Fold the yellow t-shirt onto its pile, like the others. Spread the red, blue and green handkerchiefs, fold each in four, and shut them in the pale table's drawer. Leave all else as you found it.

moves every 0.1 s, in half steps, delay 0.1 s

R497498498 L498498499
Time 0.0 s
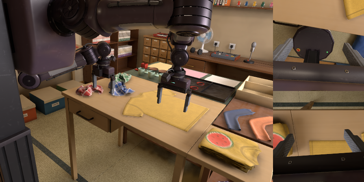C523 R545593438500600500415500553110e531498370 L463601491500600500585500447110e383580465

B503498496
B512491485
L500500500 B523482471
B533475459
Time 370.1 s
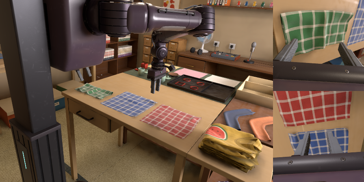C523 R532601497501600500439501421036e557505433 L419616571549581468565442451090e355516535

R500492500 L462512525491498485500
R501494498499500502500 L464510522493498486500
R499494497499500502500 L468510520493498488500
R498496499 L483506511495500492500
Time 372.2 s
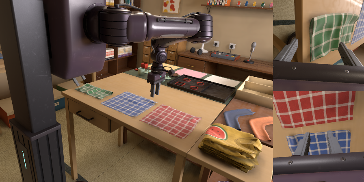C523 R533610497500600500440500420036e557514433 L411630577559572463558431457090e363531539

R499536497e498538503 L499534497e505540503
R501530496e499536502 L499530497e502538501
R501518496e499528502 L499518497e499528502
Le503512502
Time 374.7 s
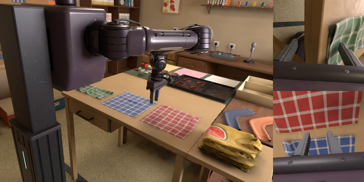C523 R533617497500600500440500420036e557521433 L411641577560572464557430456090e365541539

hold
L496500499
L490500505
L487500506
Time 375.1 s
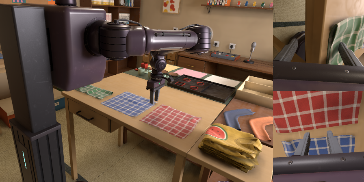C523 R533617497500600500440500420036e557521433 L410642578560572464557430457090e366542540

L488500507
L488500507
L486500507
L487502506
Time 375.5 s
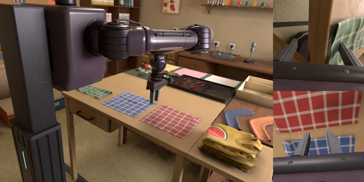C523 R533617497500600500440500420036e557521433 L407642580560571464557430457091e369543541

L488500507
L486500507
L486502507
L488502507
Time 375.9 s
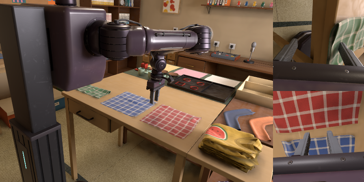C523 R533617497500600500440500420036e557521433 L405642582560571463557430457091e372544542

L487500506
L487500506
L488502507
L492502505
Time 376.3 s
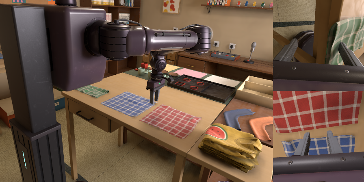C523 R533617497500600500440500420036e557521433 L402642584560571463557430457091e374545542

hold
hold
L503486492499496494492
L504476486499492487484
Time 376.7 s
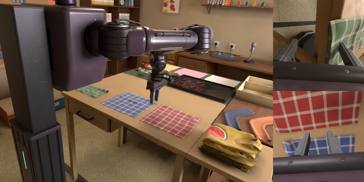C523 R533617497500600500440500420036e557521433 L402641584562570464556429458090e373545542

L505480484498490484500
L508486484496488483479
L510488485496488483500
L510490485498490482493
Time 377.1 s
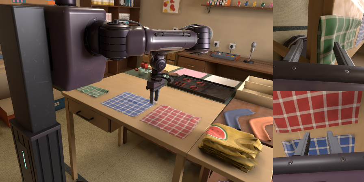C523 R532617497500600500440500420036e557521433 L403638582573561468550421464067e366545539

L509490487498490482500
L509490487496490483493
L507490485496490483500
L507490485496490483489
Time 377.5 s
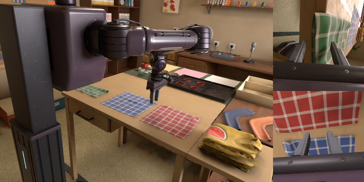C523 R533617497500600500440500420036e557521433 L405636580582550472541414470053e361548535

L504490491498494489500
L501490496499498497489
L498488499500500500500
L498488499500500500491
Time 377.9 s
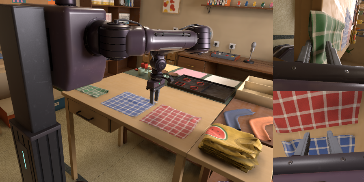C523 R533617497500600500440500420036e557521433 L405635579585545474538412472031e360548534

L498488499
L498490499500500500492
L497494498
L498496499500500500487
